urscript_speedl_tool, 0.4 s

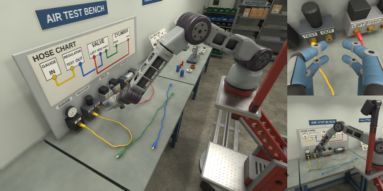R -204 586 697, -60 64 48, 64 2 77, 30, tips 18 -23 146, 18 23 147, -18 23 146, -18 -23 147. Camera 1556, 0 60 80, 100 0 0

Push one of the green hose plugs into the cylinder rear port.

speedl(in_tool([-0.037, 0.227, -0.062, -0.50, -0.15, 0.47]), a=5)
rq_move(195)
set_thumb([0.000, 0.000, 0.000])
set_index([0.000, 0.000, 0.000])
set_middle([0.000, 0.000, 0.000])
set_ring([0.000, 0.000, 0.000])
